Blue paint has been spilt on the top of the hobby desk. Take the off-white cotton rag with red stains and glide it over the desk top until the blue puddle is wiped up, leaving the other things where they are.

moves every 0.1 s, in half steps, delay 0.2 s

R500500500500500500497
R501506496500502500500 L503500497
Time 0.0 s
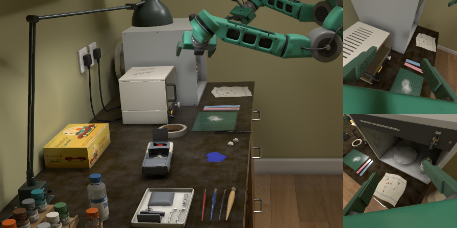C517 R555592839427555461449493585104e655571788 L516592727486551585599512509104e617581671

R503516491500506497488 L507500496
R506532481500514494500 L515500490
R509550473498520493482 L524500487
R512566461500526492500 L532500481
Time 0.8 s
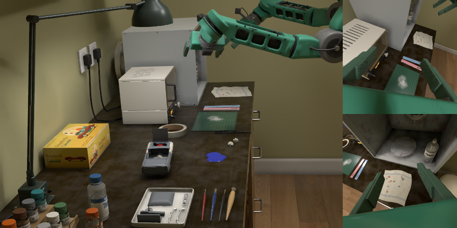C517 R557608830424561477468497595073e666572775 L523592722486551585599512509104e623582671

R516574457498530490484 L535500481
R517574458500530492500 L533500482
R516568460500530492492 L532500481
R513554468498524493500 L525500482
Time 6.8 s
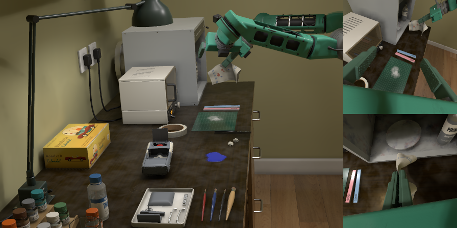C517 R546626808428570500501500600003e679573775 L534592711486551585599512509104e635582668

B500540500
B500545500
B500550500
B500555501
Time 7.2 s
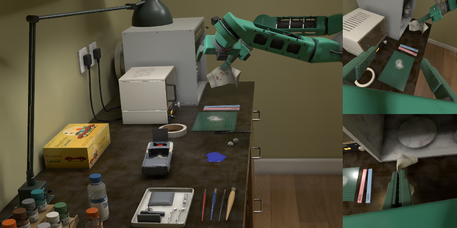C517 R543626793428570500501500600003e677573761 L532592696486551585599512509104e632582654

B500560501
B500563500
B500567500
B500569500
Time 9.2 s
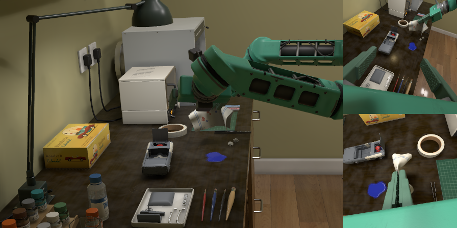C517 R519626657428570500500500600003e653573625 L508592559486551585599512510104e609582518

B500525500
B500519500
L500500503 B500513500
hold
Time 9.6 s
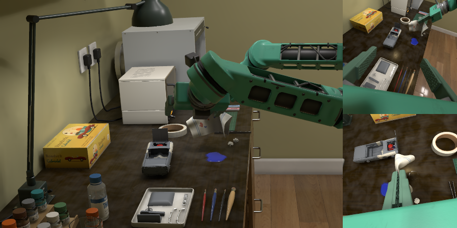C517 R517626644428570500500500600003e651573611 L506592546486551585599512510104e607582504

hold
hold
hold
hold
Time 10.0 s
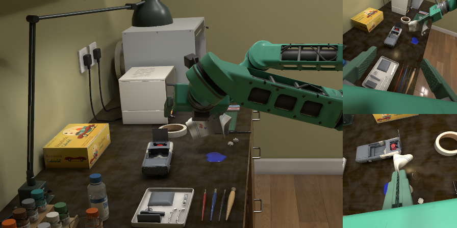C517 R517626642428570500500500600003e650573608 L506592544486551585599512510104e606582501

hold
hold
hold
hold
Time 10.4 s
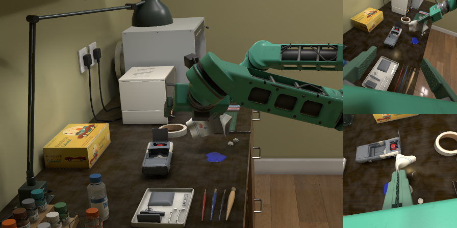C517 R517626642428570500500500600003e650573608 L506592544486551585599512510104e606582501

hold
hold
hold
hold
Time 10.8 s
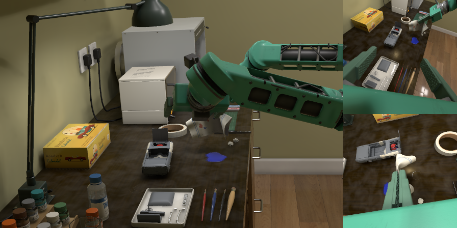C517 R517626642428570500500500600003e650573608 L506592544486551585599512510104e606582501

hold
hold
hold
hold
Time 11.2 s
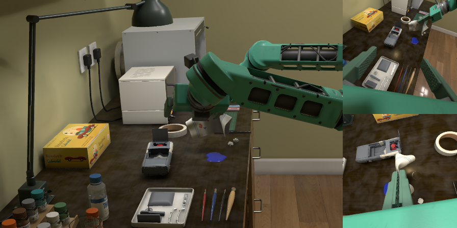C517 R517626642428570500500500600003e650573608 L506592544486551585599512510104e606582501

hold
R497518506500502500500
R492536512
R488556513500502500500
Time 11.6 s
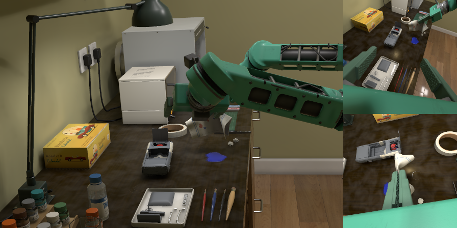C517 R517626642428570500501500600003e650573608 L506592544486551585599512510104e606582501

R486562509
R493564493500498500500
R495554476501494501500
R499546466501492501500
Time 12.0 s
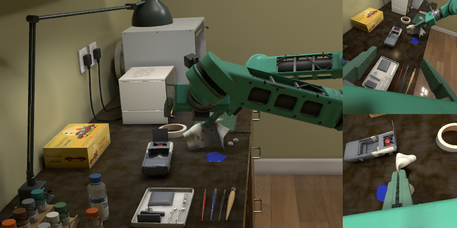C517 R514638644428570501502500600003e647575609 L506592544485551585599512510104e606582501

R499544463500492500500
R499544466499492499500
R498540468500492500500
R499532472500492500500
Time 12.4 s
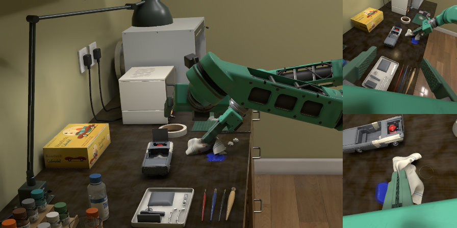C517 R514648637428570497496500600003e646577611 L506592544486551585599512510104e606582501

R499522475500492500500
R499512480
R499504480500496500500
R501502482500496500500
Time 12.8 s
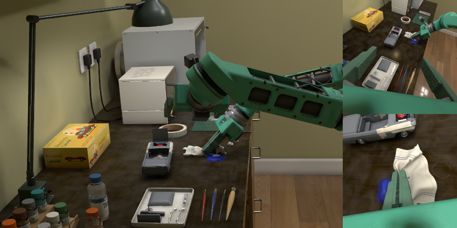C517 R513654632429570493491500600003e645579612 L506592544486551585599512510104e606582501

R498500484500496500500
R498500484500496500500
R499500483500496500500
R499500483500496500500
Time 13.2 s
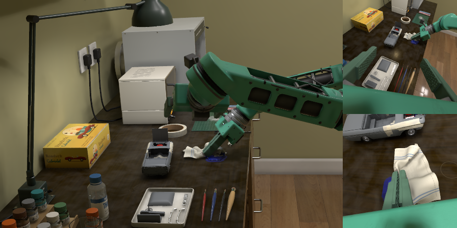C517 R513654628429570492488500599003e645579613 L506592544486551585599512510104e606582501

R499500483499494501500
R498500484
R500500486500496500500
R499500483500496500500
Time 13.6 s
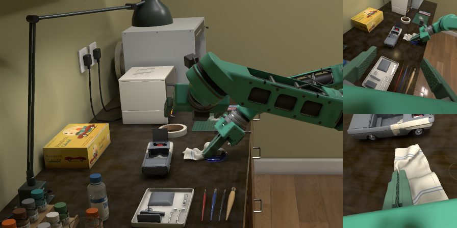C517 R513654625429569489485500599003e646579613 L506592544486551585599512510104e606582501

R499500483500496500500
R499500483500496500500
R499500483500496500500
R499500483500496500500
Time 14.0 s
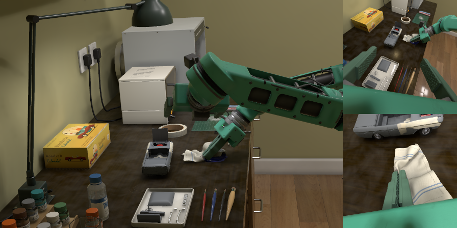C517 R513654621429569487482500598003e646579614 L506592544486551585599512510104e606582501

R498500484500496500500
R498500484499496499500
R499500483499494499500
R499500483
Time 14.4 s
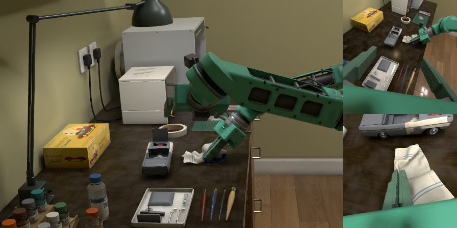C517 R513654618429569485480500598003e646579614 L506592544486551585599512510104e606582501

R501500484500496500500
R498500484500496500500
R499500483500496500500
R499500483500496500500
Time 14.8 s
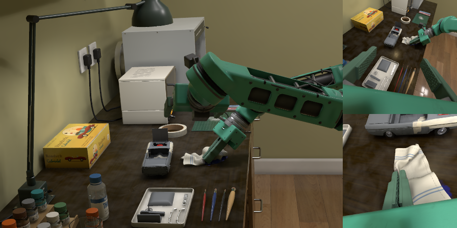C517 R513654615430570483477500597003e645579615 L506592544486551585599512510104e606582501

R501500484500496500500
R498500484500494500500
R498500484
R499500483500496500500
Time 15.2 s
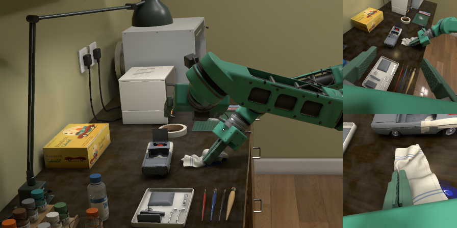C517 R512654611431570481474500597003e645579616 L506592544486551585599512510104e606582501

R499500483500496500500
R499500483499496501500
R498498484499496501500
R499500483500496500500
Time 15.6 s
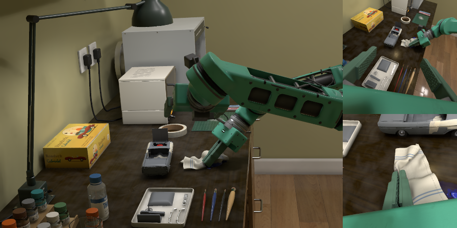C517 R512654608431570479471500596003e645579616 L506592544486551585599512510104e606582501

R498498484500496500500
R498500484500496500500
R500500486500496500500
R500500486500496500500
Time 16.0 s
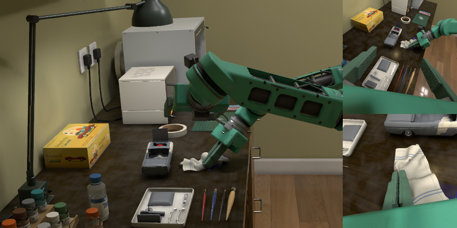C517 R512654605432569477468500595003e645579617 L506592544486551585599512510104e606582501

R500500489500496500500
hold
hold
hold
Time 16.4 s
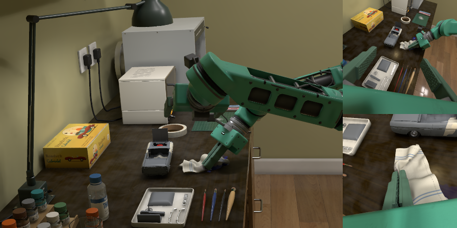C517 R512654602432569475466500594003e644579617 L506592544486551585599512510104e606582501

hold
R500482500
R501462499
R503438494500498500500
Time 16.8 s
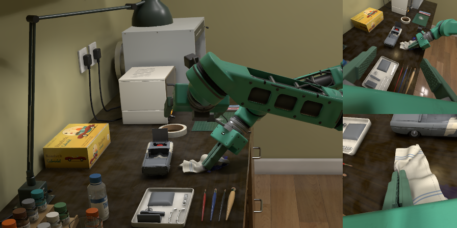C517 R512654602432569475466500594003e644579617 L506592544486551585599512510104e606582501

R506426481500496500500
R513432454500488500500
R521456434500482500500
R519490444500484500500
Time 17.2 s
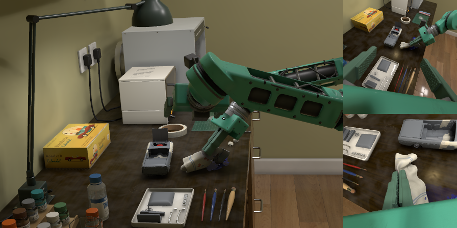C517 R512643601432569474465500594003e647576618 L506592544486551585599512510104e606582501

R513516471
R506536503499500499500
R502542524499506499500
R500546535500508500500
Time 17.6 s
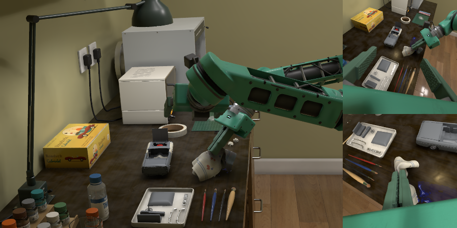C517 R516640590435569468456500590003e649575620 L506592544486551585599512510104e606582501

R500546535500508500500
R501542534500508500500
R498534531500508500500
R501528528501508499500
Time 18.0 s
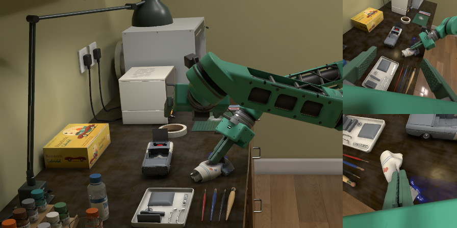C517 R516648596434570471460501592003e648577618 L506592544486551585599512510104e606582501

R499516521500506500500
R499508518500506500500
R501504517
R502502516501504499500
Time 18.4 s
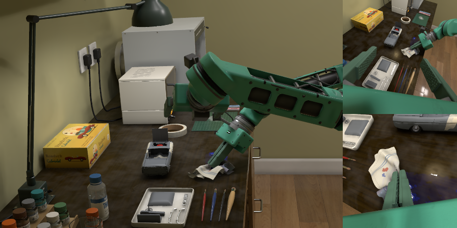C517 R516654602433570475465501594003e648578617 L506592544485551585599512510104e606582501

R502502516500504500500
R501502517500504500500
R501502517500504500500
R501502517501506499500
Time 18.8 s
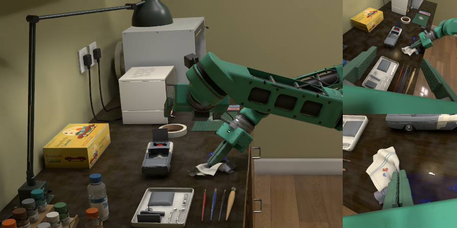C517 R516654606432570477468501595003e648578616 L506592544486551585599512510104e606582501

R501502517
R499502516501504501500
R499500516501504501500
R501502517500504500500
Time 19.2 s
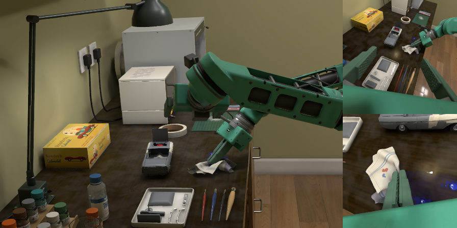C517 R516654609432570479471501596003e648577616 L506592544486551585599512510104e606582501

R501502517500504500500
R501502517500504500500
R501502517500506500500
R499502516
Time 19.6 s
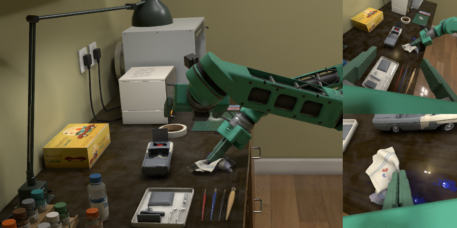C517 R516654612431570481474500597003e648577615 L506592544486551585599512510104e606582501

R499502516501504499500
R501502517501504499500
R501502517500506500500
R501502517
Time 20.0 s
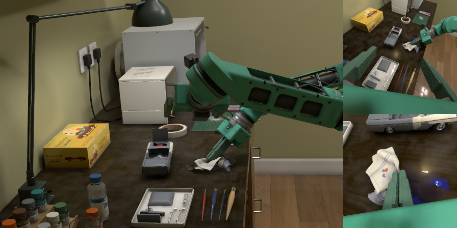C517 R516654616430570483477500597003e648577614 L506592544486551585599512510104e606582501

R501502517500504500500
R501502517501504499500
R499500516501504499500
R499496516500504500500
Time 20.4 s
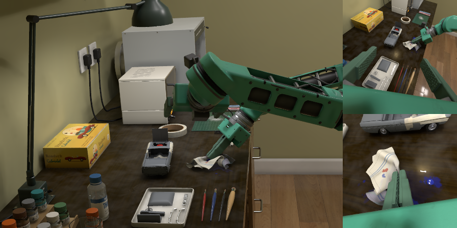C517 R516654619430570485480501598003e648577614 L506592544486551585599512510104e606582501

R500484514500504500500
R499456510
R498430511501504501500
R497422527501508501500
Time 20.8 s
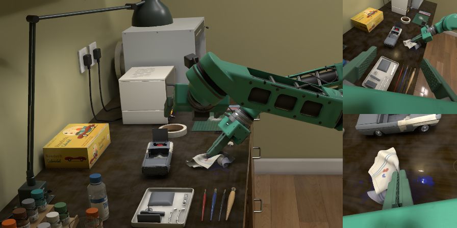C517 R516652622430570487483501598003e648577613 L506592544486551585599512510104e606582501

R496428548500512500500
R493440578500518500500
R492456596500524500500
R496472584500522500500
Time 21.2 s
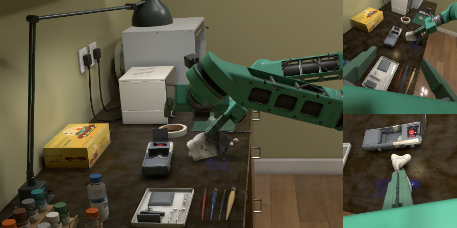C517 R516637630429570492489500599003e651574611 L506592544486551585599512510104e606582501

R496482560500516500500
R498492528
hold
hold
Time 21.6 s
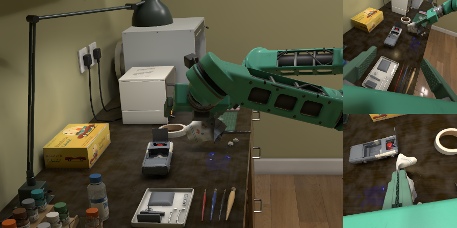C517 R515631645428570501502501600003e647574609 L506592544486551585599512510104e606582501

R500500500
hold
hold
hold
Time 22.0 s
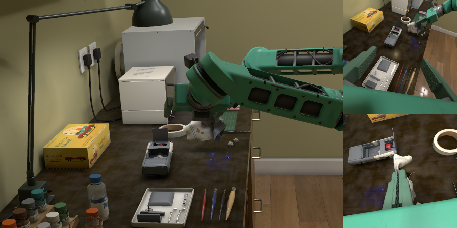C517 R515631645428570502503500600003e647574609 L506592544486551585599512510104e606582501

hold
hold
hold
hold
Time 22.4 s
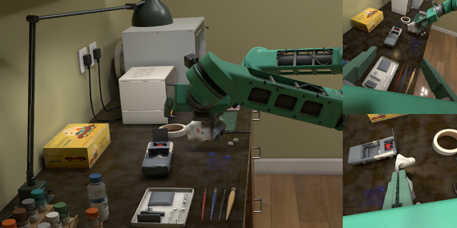C517 R515631645428570502503500600003e647574609 L506592544486551585599512510104e606582501

hold
hold
hold
hold
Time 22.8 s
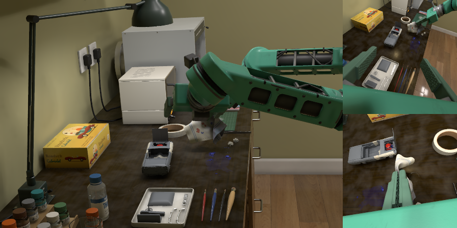C517 R515631645428570502503500600003e647574609 L506592544486551585599512510104e606582501

hold
hold
R503518503
R504536501500502500500
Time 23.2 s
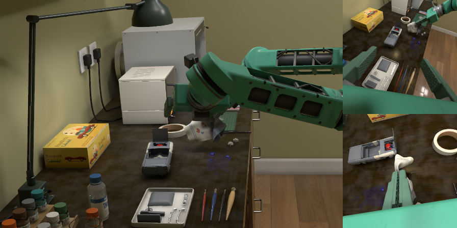C517 R515631645428570502503500600003e647574609 L506592544486551585599512510104e606582501

R507550493500500500500
R506552481500496500500
R508552471500492500500
R506550464500492500500
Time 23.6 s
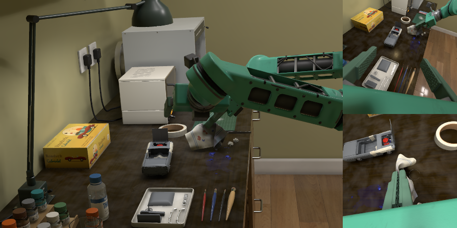C517 R516638645428570502503500600003e647575609 L506592544486551585599512510104e606582501

R505544463500492500500
R505544463500492500500
R505538469500492500500
R505532472500492500500
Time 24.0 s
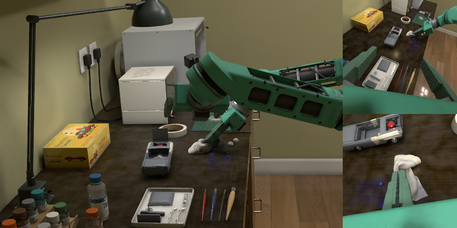C517 R517648637429570497497500600003e648576610 L506592544486551585599512510104e606582501

R502518474500492500500
R505510474500494500500
R505502474500494500500
R505502474500494500500
